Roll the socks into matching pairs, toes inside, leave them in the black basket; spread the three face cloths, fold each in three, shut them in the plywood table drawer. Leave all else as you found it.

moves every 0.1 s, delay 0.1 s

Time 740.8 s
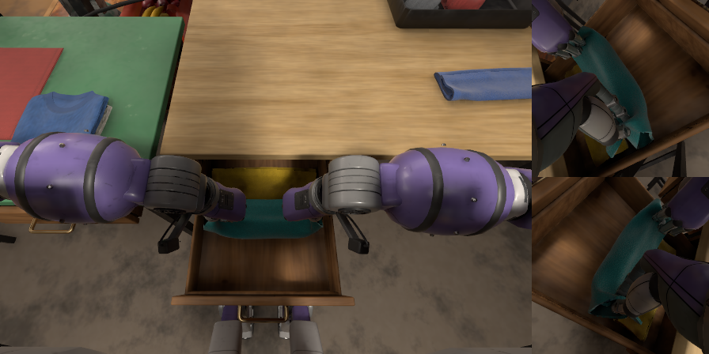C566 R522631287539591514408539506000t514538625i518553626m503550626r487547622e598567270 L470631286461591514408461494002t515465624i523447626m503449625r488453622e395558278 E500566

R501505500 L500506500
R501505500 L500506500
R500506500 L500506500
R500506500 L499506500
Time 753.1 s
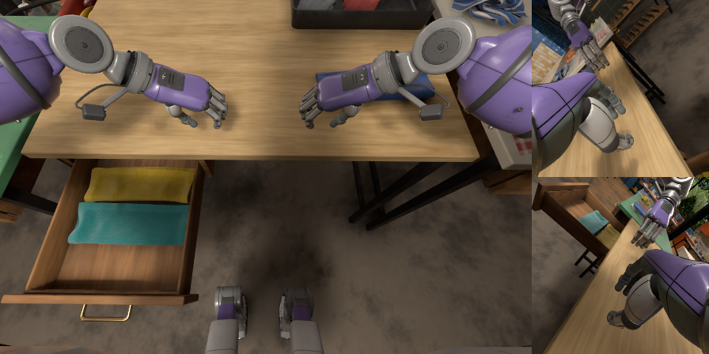C566 R526601329489598515401490498035t515522624i521571625m504572625r488571621e606550272 L464602328510598515401510501035t515478624i521428625m504428625r487428621e384541273 E500566

B500497500
B501497500
B501494500
B502489500
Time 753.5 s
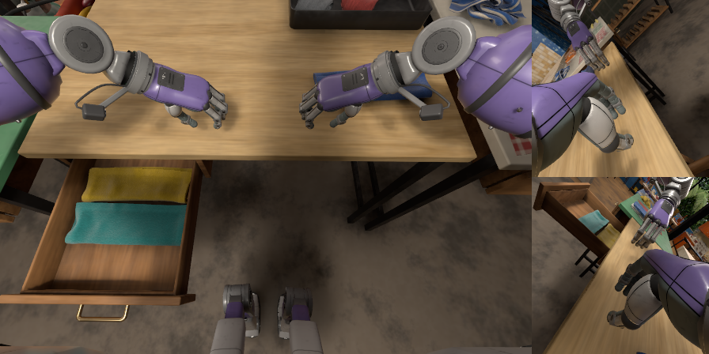C566 R527601329490598515401490498035t515522624i521571625m504572625r488571621e607550272 L464602329510598515401510501035t515478624i521428625m504428625r487428621e385541274 E500566

B503485500
B505481500
B506477500
B506474500
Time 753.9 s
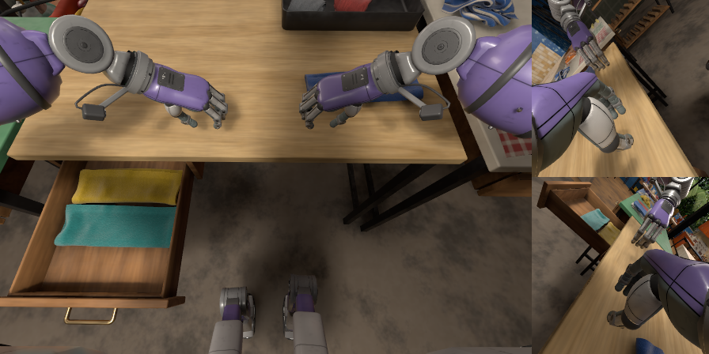C566 R527601329490598515401490498035t515522624i521571625m504572625r488571621e607550272 L464602328510598515401510501035t515478624i521428625m504428625r487428621e385541274 E500566

B506472500
B507469500
B507468500
B508466499
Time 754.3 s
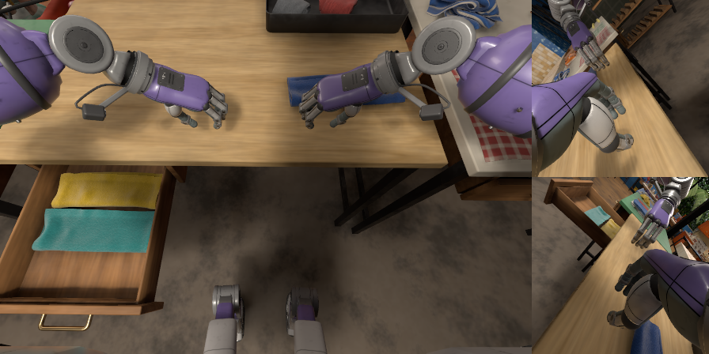C566 R527601329490598515401490498035t515522624i521571625m504572625r488571621e605550272 L464602328510598515401510501035t515478624i521428625m504428625r487428621e383541273 E500566

B508464499
B508463500
B509462500
B509463500
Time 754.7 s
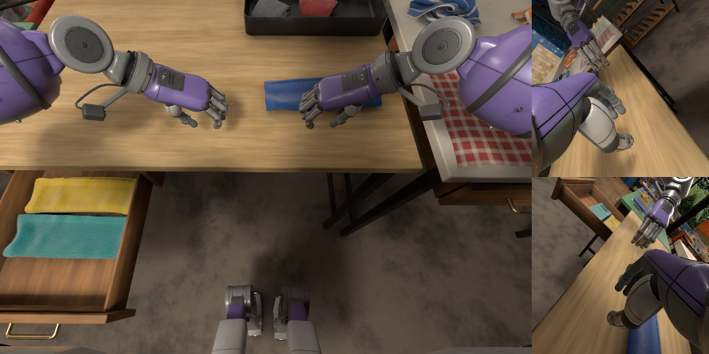C566 R526601329490598515401490498035t515522624i521571625m504572625r488571621e604550272 L464602328510598515401510501035t515478624i521428625m504428625r487428621e383541273 E500566

B509463500
B508463499
B508465499
B508466500
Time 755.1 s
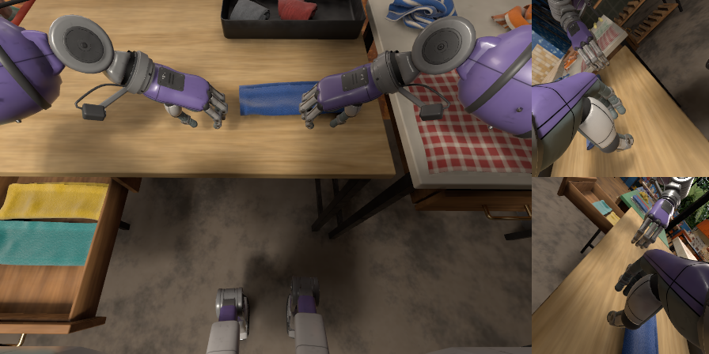C566 R526602329490598515401490498035t515522624i521571625m504572625r488571621e604550272 L464602328510598515401510501035t515478624i521428625m504428625r487428621e383541273 E500566

B507468500
B506470500
B506474500
B505477500
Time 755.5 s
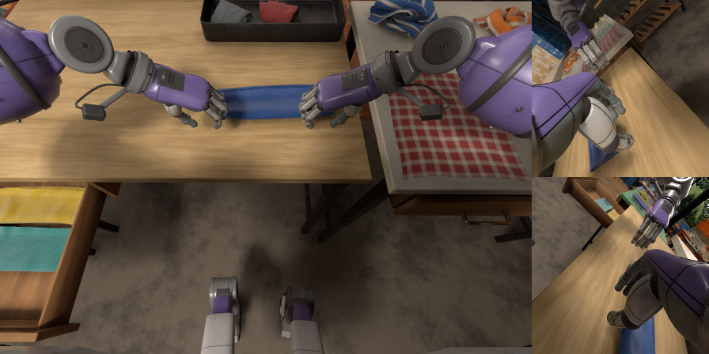C566 R526602329489598515401490498035t515522624i521571625m504572625r488571621e605550272 L464602328510598515400510501035t515478624i521428625m504428625r487428621e383541273 E500566

B505480499
B504484499
B503488500
B502492500
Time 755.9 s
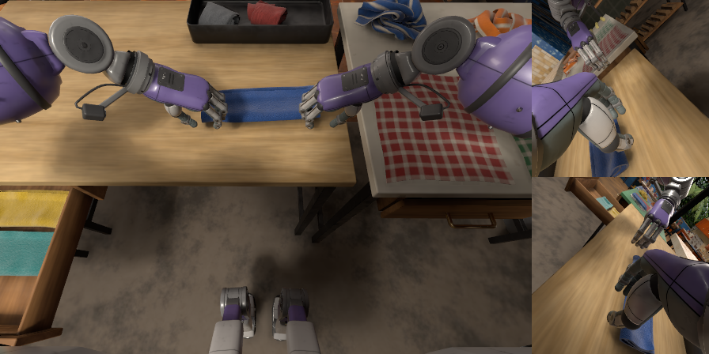C566 R526602329489598515401490498035t515522624i521571625m504572625r488571621e605550272 L464602328510598515400510501035t515478624i521428625m504428625r487428621e384541273 E500566

B501496500
hold
hold
R500500500
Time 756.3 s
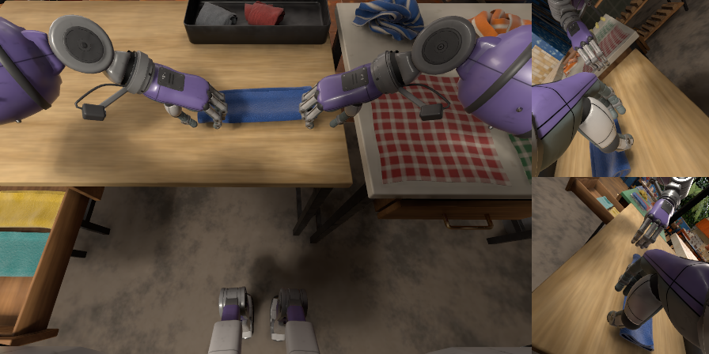C566 R526602329489598515401490498035t515522624i521571625m504572625r488571621e606550272 L464602328510598515401510501035t515478624i521428625m504428625r487428621e385541273 E500566

hold
hold
R500501507500499501500t500497500i500504500m500503500r500504500 L498501506500500499500t500503500i500497500m500497500r500496500
R500502515499499502500 L495502512499499498500
R499503521498498502500 L493503517499499497500i500497500m500497500
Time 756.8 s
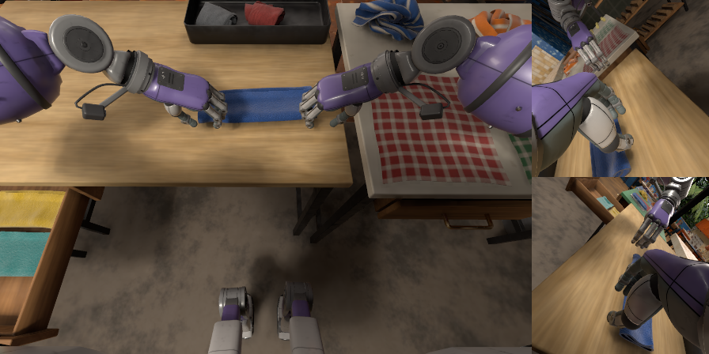C566 R527602330489598515401489498036t515521624i521572625m504573625r488572621e606550273 L464602330510598515401511501036t515479624i521428625m504428625r487427621e385542274 E500566

R499503524498498503500 L492502520499499497500
R500503527499498503500 L491503521499498497500
R500503527499498503500 L491503521498498497500
R500503527499498503500 L491503522498499497500
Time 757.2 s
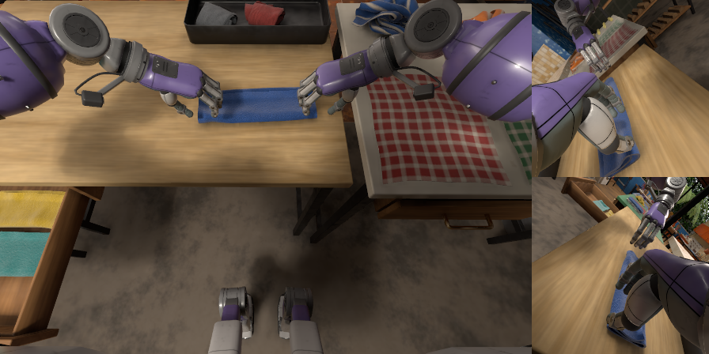C566 R526603340484598512401485495041t515519624i521575625m504575625r488575621e600553279 L460603338515598513401515498041t515481624i521425625m504425625r487424621e387544276 E500566

R500503525499498503500 L492503520499499497500
R500503521499498502500 L493503517499499497500
R500502517499498502500 L494502514500499498500
R500501510 L497501508500499499500
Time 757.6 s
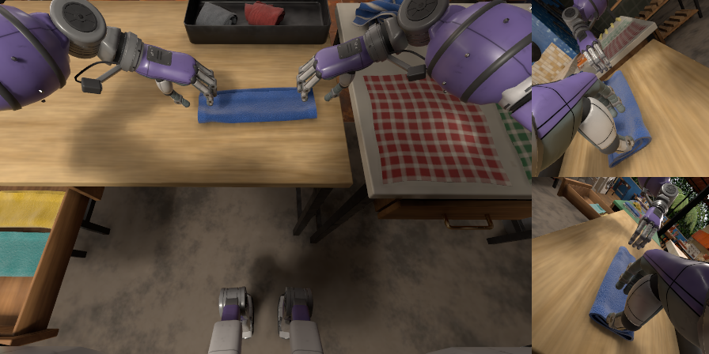C566 R526604350480597509402480492041t515519624i521575625m504575625r488575621e591556286 L457604346519598511402520496041t515481624i521425625m504425625r487424621e391547280 E500566

hold
R500500500 L500500500
hold
R500500501 L500501501
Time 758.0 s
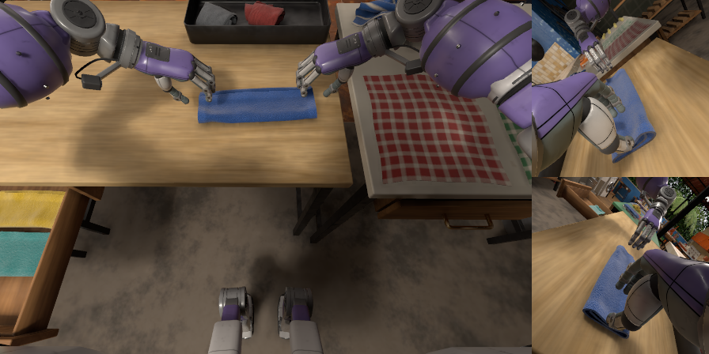C566 R526604353478597508403479491041t515519624i521575625m504575625r488575621e589556288 L456604348520597511402521495041t515481624i521425625m504425625r487424621e392548281 E500566

R500503504 L501503505
R499506508 L501505509
R499508510 L502508511e509501509
R499510510 L502511511
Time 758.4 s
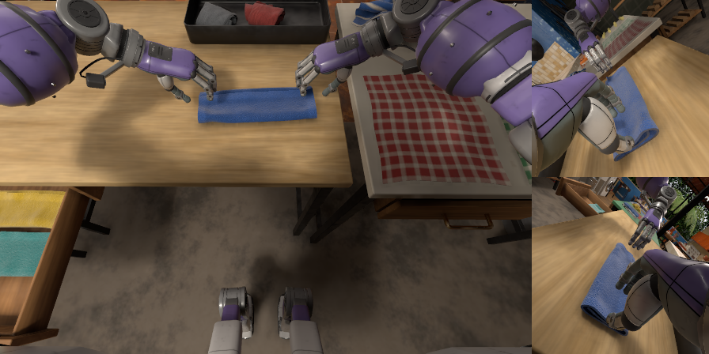C566 R526606355478597508403479491041t515519624i521575625m504575625r488575621e587556289 L456606351520597511402521496041t515481624i521425625m504425625r487424621e394549282 E500566

R499512507500501500500 L503512508
R499513504e494501503 L503514504
R498514502 L502514502501500500500
R498515501 L502515501
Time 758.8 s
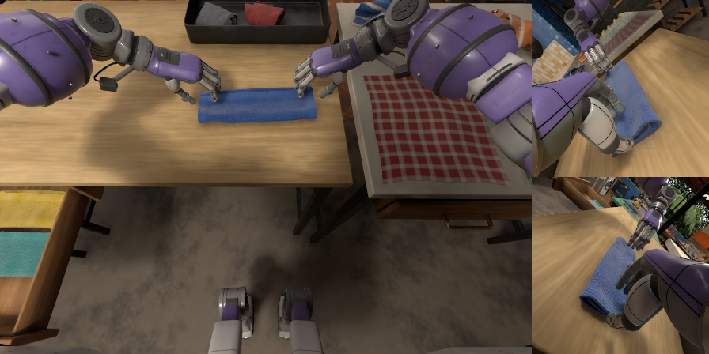C566 R525612358478597508403479492041t515519624i521575625m504575625r488575621e583557291 L458612354520597511402521496041t515481624i521425625m504425625r487424621e398551285 E500566

R498514499 L502514500
R499511500 L501510500
L500505499
L500502500
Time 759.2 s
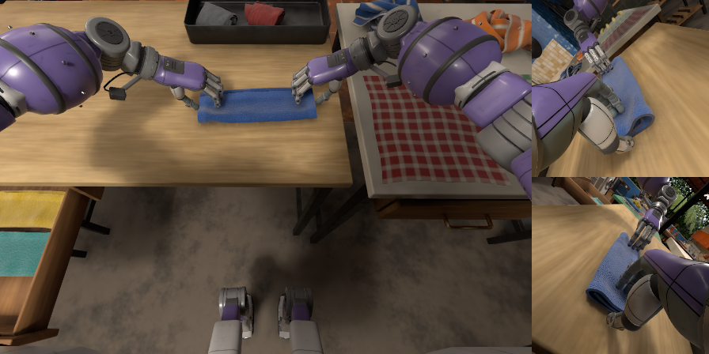C566 R524617358478597508403479492041t515519624i521575625m504575625r488575621e580560292 L458617354520597512402521496041t515481624i521425625m504425625r487424621e400554286 E500566

R500501500 L500501500
Lt500501501
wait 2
R499501499500500498500t500505500i500495500m500496500r500495500 L501502500499500502500t500495500i500505500m500505500r500505500
R498502499500500497500 L502502500499500503500
R498501500i500495500m500496500 L503502500499501501500t500495500i500506500m500505500r500505500
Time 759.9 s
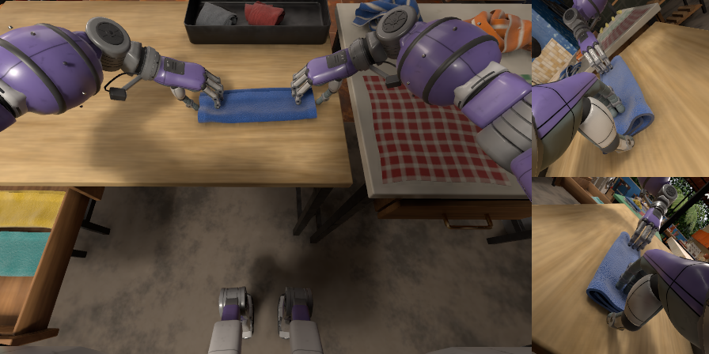C566 R524617358480598509402480492039t515520624i521574625m504574625r488574621e580560292 L458617354519598511402519496040t515480625i521426626m504426625r487425621e400554286 E500566

R498500500500500501500t500504500i500495500m500496500r500496500 L503501500500501499500t500495500i500506500m500505500r500505500
R498501500500499502500i500495500m500496500r500496500 L503501500500500498500t500495500i500506500m500505500r500505500
R498501500500499503500t500503500i500494500m500496500r500496500 L502501500500500497500t500495500i500506500m500505500r500505500
R498501500500500503500t500503500i500494499m500495500r500496500 L502501500500500497500t500495500i500507500m500505500r500505500
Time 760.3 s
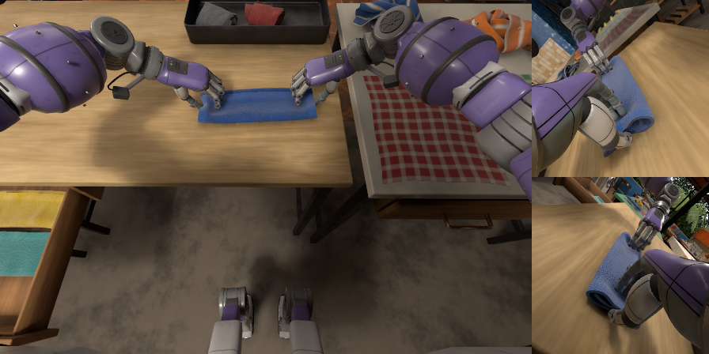C566 R523617358479597509402480492029t515525624i521570626m504569625r488568621e580560292 L460617354519598511402520496027t515474625i521432626m504432625r487432621e401554286 E500566

R498501500500500503500t500504500i500493499m500495500r500496500 L502501500500500497500t500495500i500507500m500505500r500505500
R498501500499500504500t500504500m500495500r500496500 L502501500500501496500t500495500i500508499m500505500r500505500
R497501500499500504500t500504500i500495500m500495500r500496500 L502501500500501495500t500494500i500509499m500506500r500505500
R497501500500499505500t500505500i500496500m500494500r500496500 L502502500501500495500t500493499i500509499m500506499r500505500
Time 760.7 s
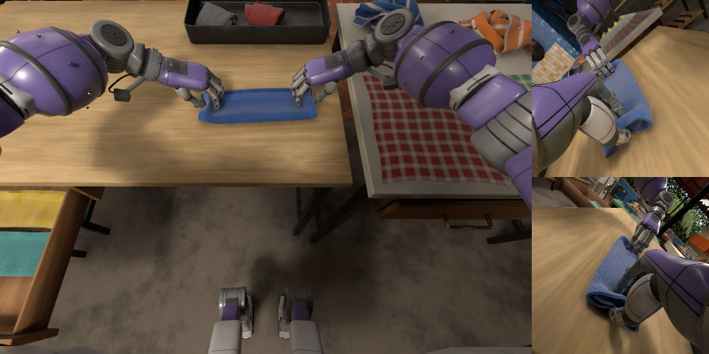C566 R522617358474596508404475492021t515528624i521563625m504565626r488563621e579561292 L461617354525596511403525497018t515470625i521437626m504437626r487439621e402556286 E500566

R498501500500499506500i500495500m500494500r500496500 L502502500501500495500t501492499i500509499m500506499r500505500
R498502500500499506500t501505500i500495500m500494500r500496500 L501502500500501495500t501497499i500504499m500507499r500505500
R499502500499500505500t501506500i500494500m500493499r500496500 L502502500500501495500r500505500
R499502500t501507500i499494500m500493499r500495500 Lm500507499r500505500
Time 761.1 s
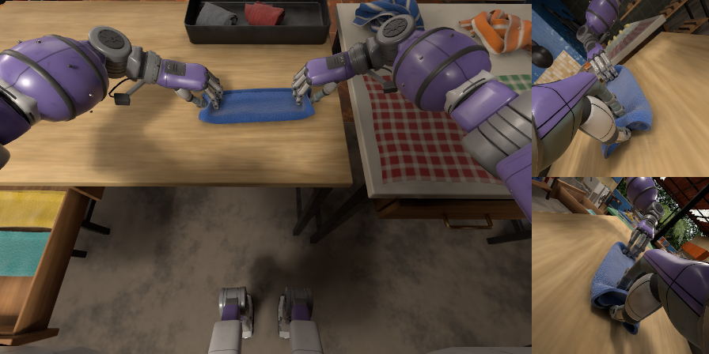C566 R521617358466594508406467490014t514530625i522559626m504559626r488558621e577563292 L462617354532594511405533498012t514469625i521442627m504442626r487445622e403558285 E500566

Rt501508499i499492499m500492499r500495500 Lm500507499r500505500
Rt501503499i500491499m500494499r500495500 Lm500508499r500505500
Rt501510498i500493498m501495498r500493500 Lt501491498i499506498m500504498r500503500
Rt502519495i499489496m501493496 L500503501t502483495i499511496m501506496
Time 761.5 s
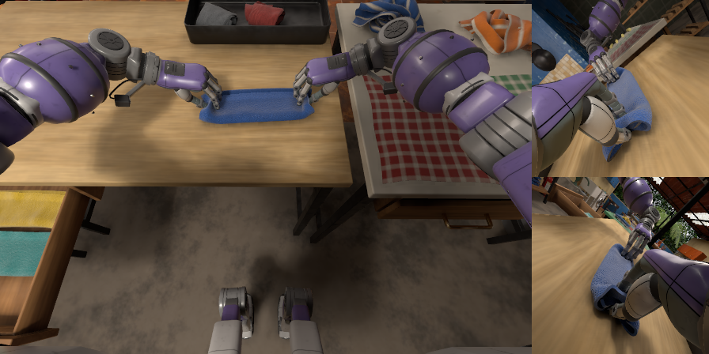C566 R521617358464593507407465491010t514531626i521556627m503556627r487553622e577563292 L462617354534593512406535498012t514470625i521442626m503445627r487450622e403559285 E500566

Rt503527491i498486494m501491495 Lt503475492i499515495m501508495
Rt504528489i498484493m500490495 Lt503474491i499515494m501509495
Rt504527490
Li499515494
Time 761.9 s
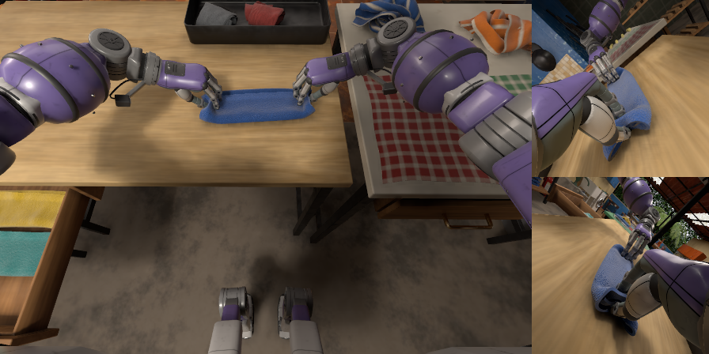C566 R521617358464593507407465491005t513535625i520554626m503555627r487549622e577563292 L462617354534593512406535498008t515467625i521444626m504445626r487451622e403559285 E500566

hold
hold
R500500500500500498500 L500499500499500502500r500502499
R500496500501501495500 L501496500499499504500
R499492500501501493500 L502492499500499506500
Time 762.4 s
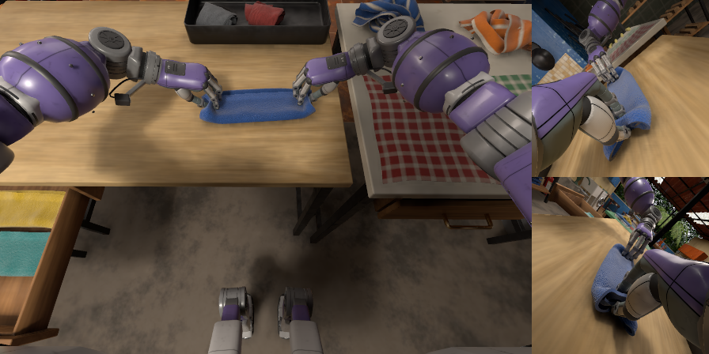C566 R521616357466594507406467490005t513535625i520554626m503555627r487549622e577563292 L462616354533594511406533498008t515467625i521444626m504445626r487451622e403558285 E500566

R499489499500501493500 L502489498500499507500t502479493i499513495m501508496
R498487497500501493500 L501487497499499507500t501486496i499510497m500506498e492483502
R498486496501501492500 L501486497499499508500t501488497i499508498
R498487494500501492500 L502485495500499508500t501486496i499509497
